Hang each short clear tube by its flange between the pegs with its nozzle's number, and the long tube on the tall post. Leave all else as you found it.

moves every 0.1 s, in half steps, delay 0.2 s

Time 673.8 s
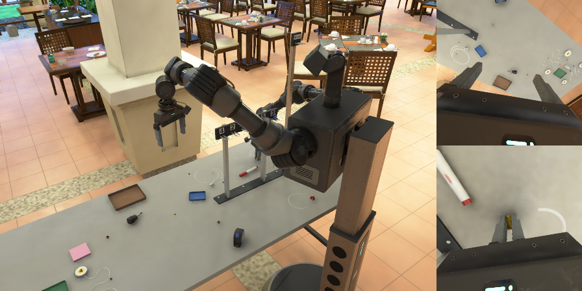C532 R544799686490599495454500589011e596687680 L445672541500600500435500424110e485597491

hold
R501478502499504504500
R505452504498506508500
R508424508495510511500
R508410508492512512500
R508398510492514514500
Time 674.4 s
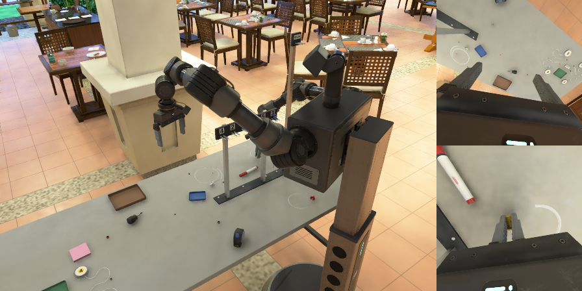C532 R545792686487599494457499590011e600684682 L445672541500600500435500424110e485597491

R507394512493516517500
R505392514493516519500
R505392514493518519500e574444518
R503392513493518519500
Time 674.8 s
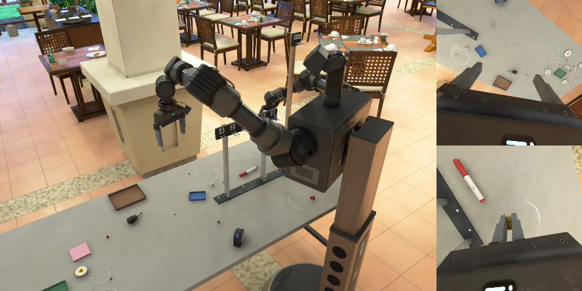C532 R546769689473596492468499595011e618670690 L445672541500600500435500424110e485597491

R500390515495520519500
R498390516494520521500
R495390519496522524500
R490396520498524524500
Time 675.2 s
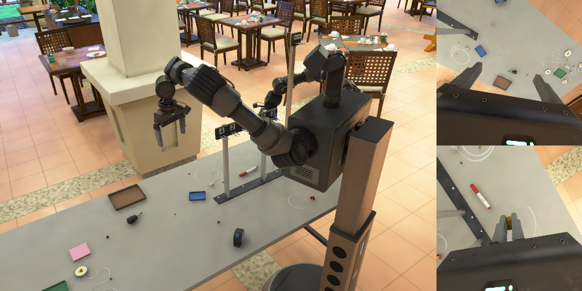C532 R547750691461592492479500598011e629662692 L445672541500600500435500424110e485597491

R486402521498528524500
R480412519498528524500
R475422522499528525500e530484496
R471440521502528523500
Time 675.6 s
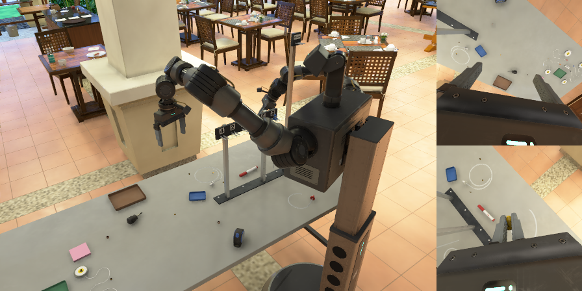C532 R544727696443582500500500600011e644656691 L445672541500600500435500424110e485597491

R468456520502528521500
R469468516503526519500
R471478515503522518500
R478486511503516513500
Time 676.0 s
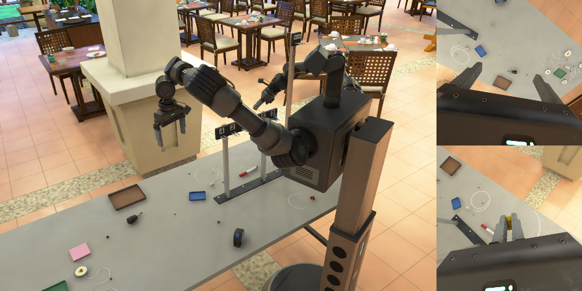C532 R538717700433573513519500598011e646655691 L445672541500600500435500424110e485597491

R483490508502512509500
R491494504501508504500
hold
hold
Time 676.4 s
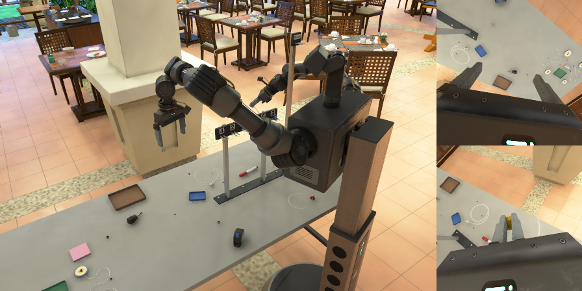C532 R534714702430568520528500596011e645656691 L445672541500600500435500424110e485597491

hold
hold
B500500494
B500500480
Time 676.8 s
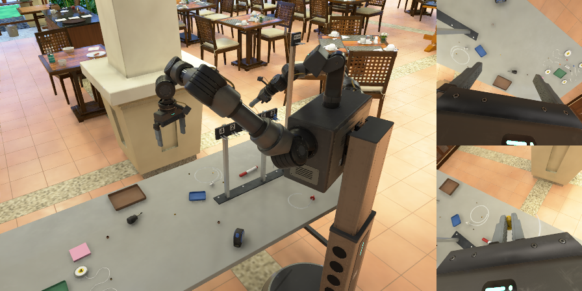C532 R534714702430568521528500596011e645656691 L445672541500600500435500424110e485597491

L501500502 B500500463
R505500504 B500500448
L504498507 B500500439
R507500504 B500500434
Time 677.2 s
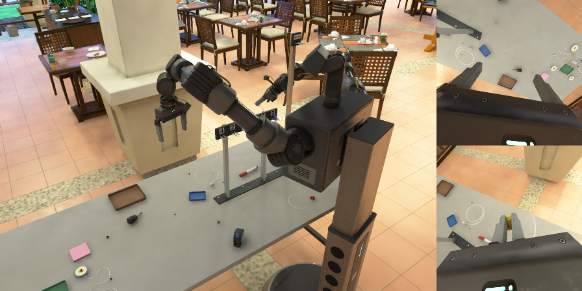C532 R551714708432568528538500593011e660656687 L446673557500600500428500430110e481597503

L502498501 B500500435
B500500441
B500500454
B500500469
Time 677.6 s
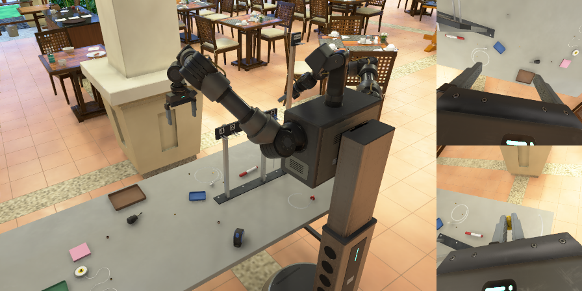C532 R586714716438568540555500584011e688656674 L454672588500600500416500445110e477597529

R494500498 L497500497 B500500485
R492500498 L495502495 B496500497
B488500500
B479500499
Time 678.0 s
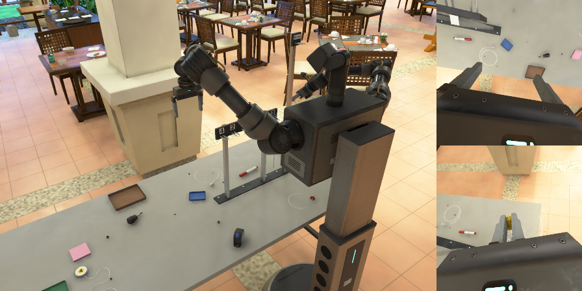C532 R596715717441568543559500580011e696656669 L457672596500600500413500450110e477597536

R506494493502500501500 B470500499
B461500499
R505496495 B452500497
B446500496
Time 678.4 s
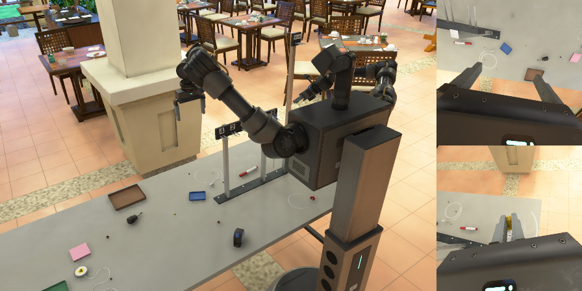C532 R603715706441568544560500580011e703656657 L463673586500600500413500451110e483597525

B441500496
B437500495
B433500494
B430500494
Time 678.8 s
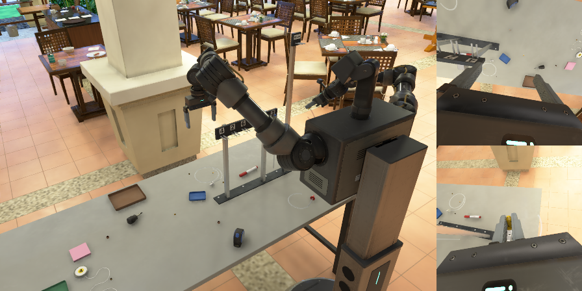C532 R617715684442568545561500579011e716656634 L476673566500600500412500452110e495597505

B430500494
B430500493
B434501494
B436500495
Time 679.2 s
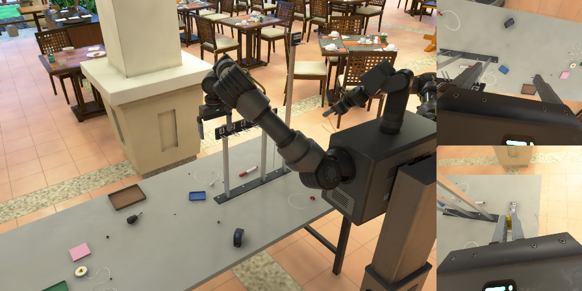C532 R633714661442568546562500578011e729656613 L490672545500600500412500453110e506597487

B441500496
B447500496
B453500495
L499500502 B462500497
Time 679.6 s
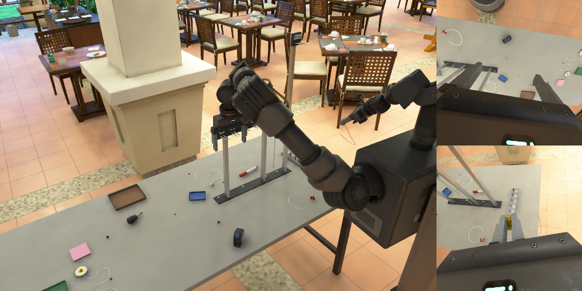C532 R649714634443568547563500577011e747656582 L505672521500600500411500455110e522597460

B470500497
B479500498
B488500499
B496500503
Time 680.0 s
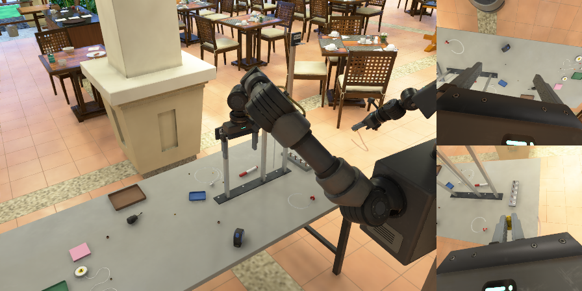C532 R657714622444568547564500577011e754656569 L512672510500600500410500455110e528597449

B500500515
B500500532
R494500498 L495502496 B500500548
R493496494 B500500560
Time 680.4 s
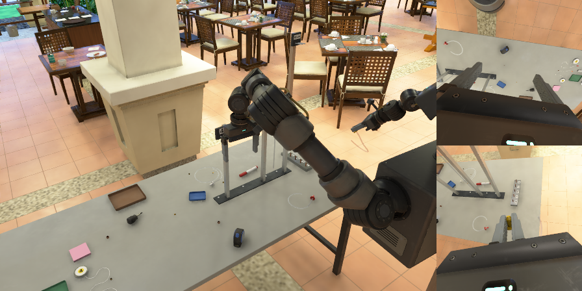C532 R650715622441568544560500580011e749656572 L509672503500600500412500452110e528597442

R493496494 L496500491 B500500565
B500500566
B501500561
B501500552
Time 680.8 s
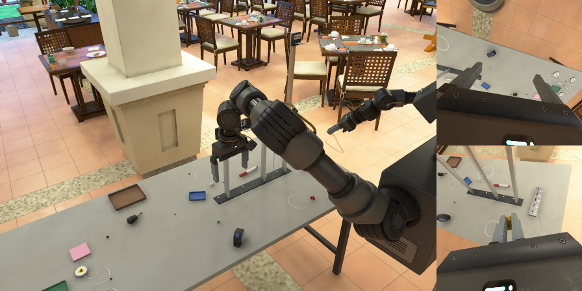C532 R615714616434568533545500589011e722656587 L499672473500600500423500436110e530597417

R503500503 B500500536
L501498502 B500500519
R506498502 L503498503
hold
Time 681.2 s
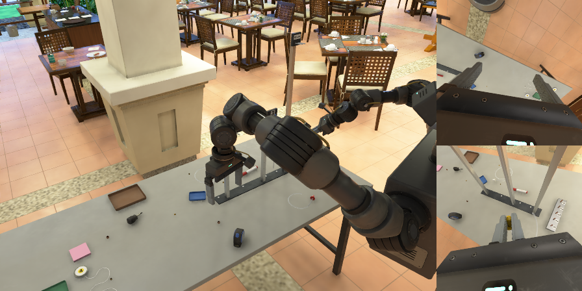C532 R595714610431568525534500594011e706656593 L497672455500600500431500428110e533597404

hold
R502500501
hold
L499500498
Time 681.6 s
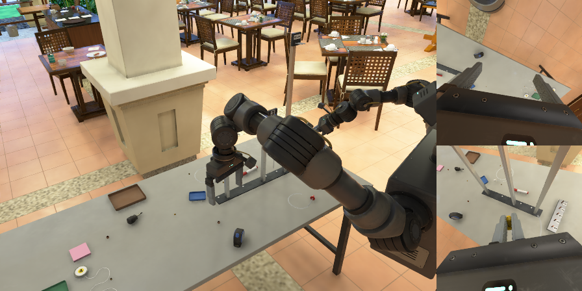C532 R596714611431568525534500594011e705656593 L497672455500600500431500428110e534597403

hold
hold
hold
R491494504501506504500
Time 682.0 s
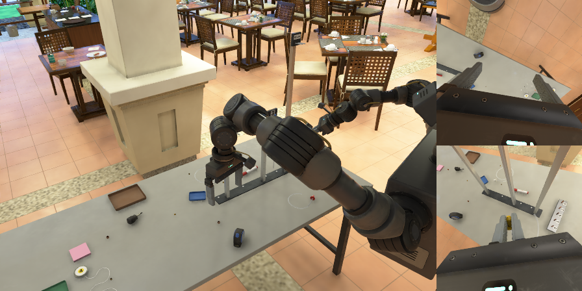C532 R596714610431568525534500594011e705656593 L497672455500600500431500428110e534597403

R479488507504514509500
R469482508506522514500
R462480510508526517500
R456480511512528518500
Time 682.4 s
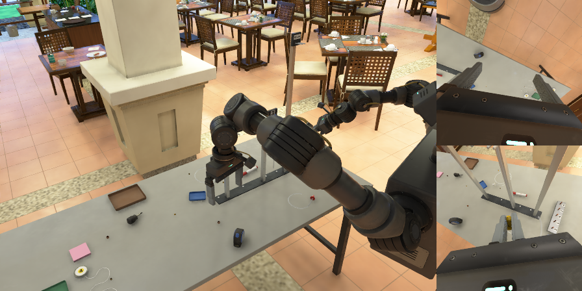C532 R592712612430564532542500591011e703657593 L497672455500600500431500428110e534597403

R452482510512530518500
R451482505514530518500
R450484501514532518500
R449486496516532517500
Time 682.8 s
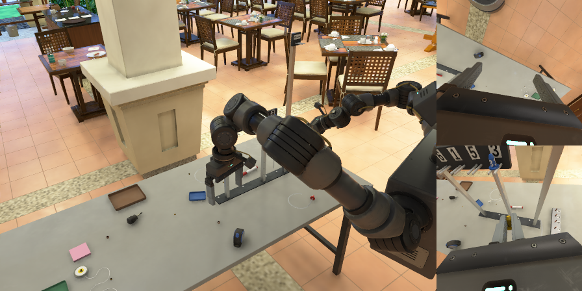C532 R583709614431552551559500580011e692658594 L497672455500600500431500428110e534597403

R448488494516532517500
R445486489518530517500
R438482485520528516500
R431478479522526517500
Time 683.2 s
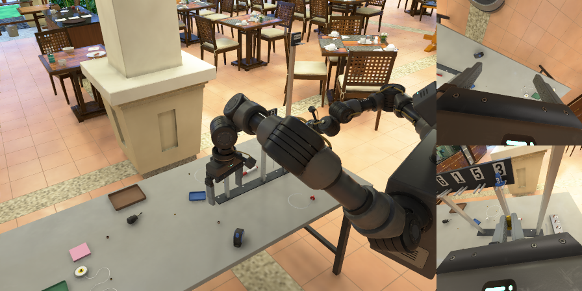C532 R572706613439537570575500566011e674661593 L497672455500600500431500428110e534597403

R424470473524524517500
R420464466526518518500
R417458461527514516500
R425458463525510515500
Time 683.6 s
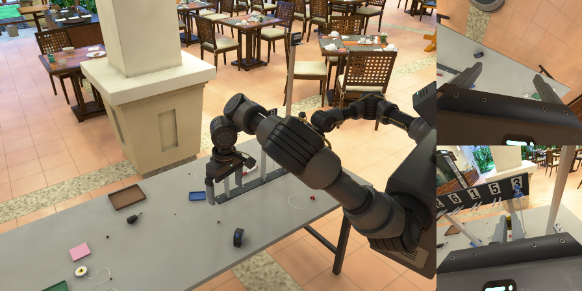C532 R557700608448518584585500553011e651667586 L497672455500600500431500428110e534597403

R439462467520506512500
R453468475516502509500
R466476480511500505500
R482488491507498504500
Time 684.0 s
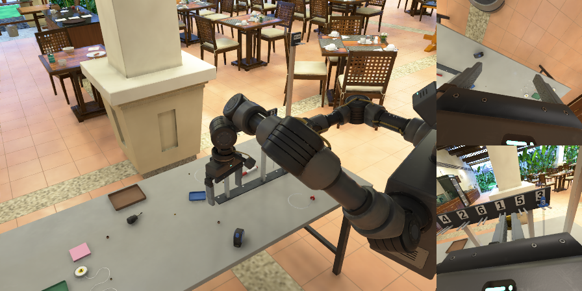C532 R544693601452501588588500548011e635664576 L497672455500600500431500428110e534597403

R495496496
R502500501500500500500
hold
hold
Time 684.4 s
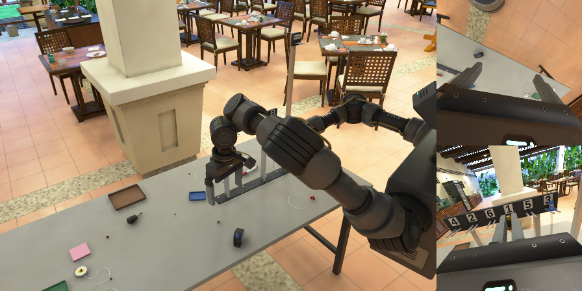C532 R542691600451497587587500549011e632662574 L497672455500600500431500428110e534597403

R500500500
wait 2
R487504517
R476508535
R470506542
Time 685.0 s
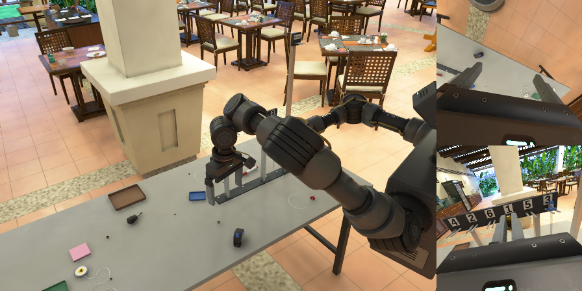C532 R541691601451497587587500549011e632662574 L497672455500600500431500428110e534597403

R472506542
R475506537
R481506532
R488508522
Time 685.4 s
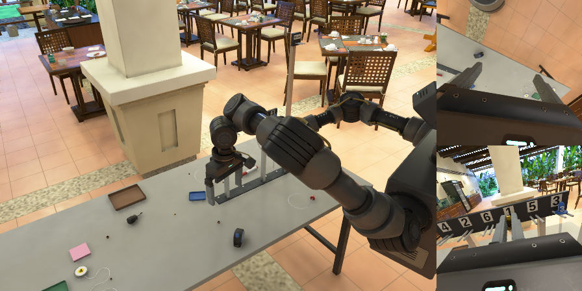C532 R535693609452497587587500549011e627658570 L497672455500600500431500428110e534597403

R494508513
R496508505
R499504502500500500519
R500500500
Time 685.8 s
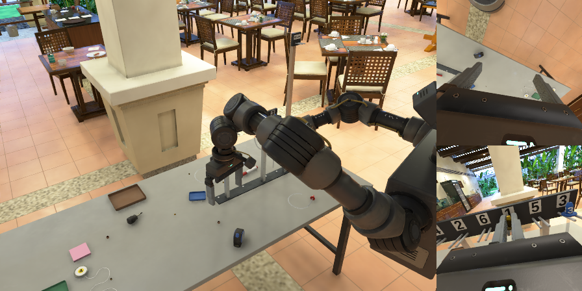C532 R533694613451497587587500549011e626658568 L497672455500600500431500428110e534597403

hold
hold
hold
hold
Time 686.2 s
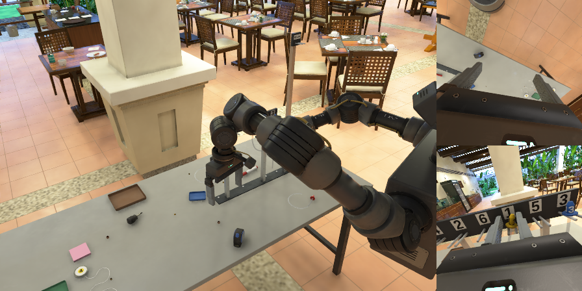C532 R533694613451497587587500549030e625658568 L497672455500600500431500428110e534597403

R503500497
R512498480
R523494461
R534488443
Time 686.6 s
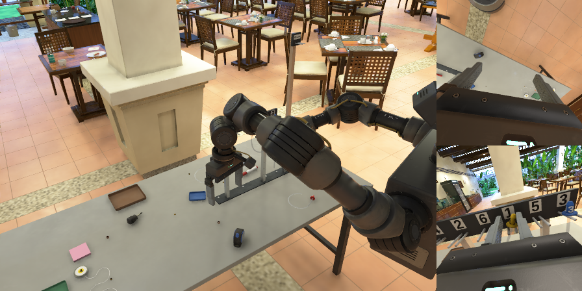C532 R534694611451497587587500549030e626658569 L497672455500600500431500428110e534597403

R542486437500500500504
R543488441
R540496453
R536510468496504499500
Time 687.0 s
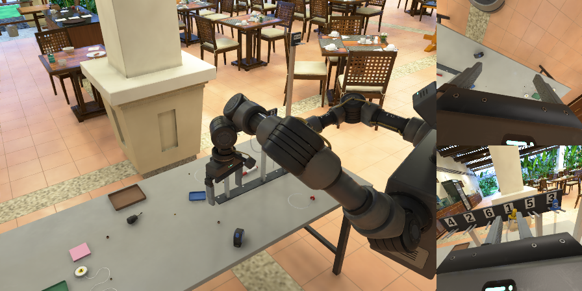C532 R540692601451498587587500549031e630661573 L497672455500600500431500428110e534597403

R536528483491510495500
R542554497484514491500
R552576508480516490500
R561592513474518489500
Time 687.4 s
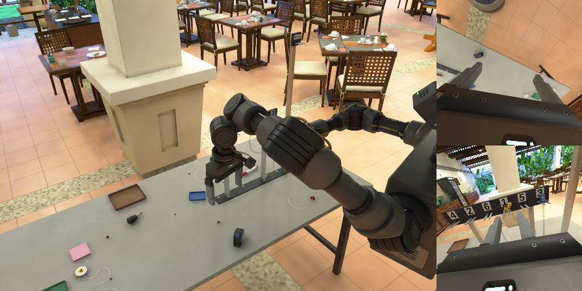C532 R549697595456505590590500544034e637677577 L497672455500600500431500428110e534597403

R565596514472518488500
R569600513468516489500
R569600513466512489500
R569600515466512489500
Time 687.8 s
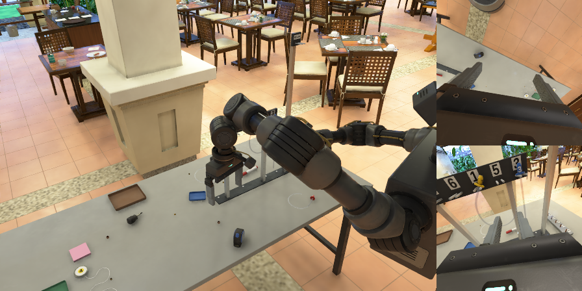C532 R562716597468526591594500533034e647699576 L497672455500600500431500428110e534597403

R567596514466510489500
R566590510465512490500
R565586505465514492500
R562584502465516492500
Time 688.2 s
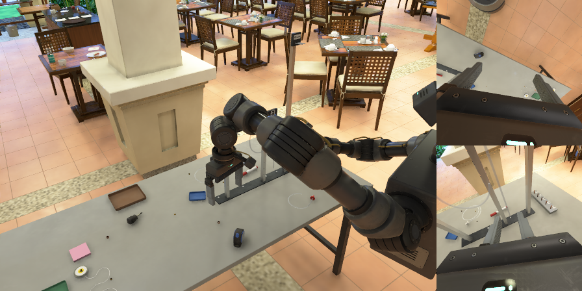C532 R574734600476548585596500527034e656714573 L497672455500600500431500428110e534597403

R560582500467518493500
R559578496469520493500
R558574493470522496500
R555570490469524498500
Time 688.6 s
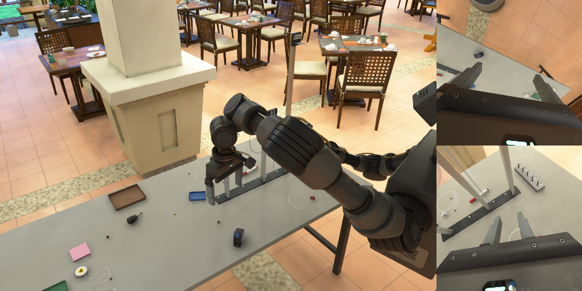C532 R588753600490570570599500514034e665733559 L497672455500600500431500428110e534597403

R553566490471526498500
R547560486471526500500
R543554487473526501500
R539550488474528503500
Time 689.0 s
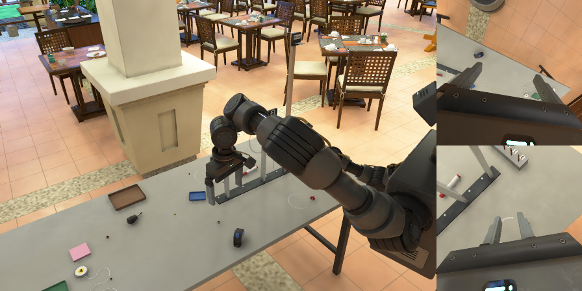C532 R598767598501584555600501496034e666742549 L497672455500600500431500428110e534597403

R532544488474528503500
R528538489474528505500
R524532490474528505500
R518528488475526508500
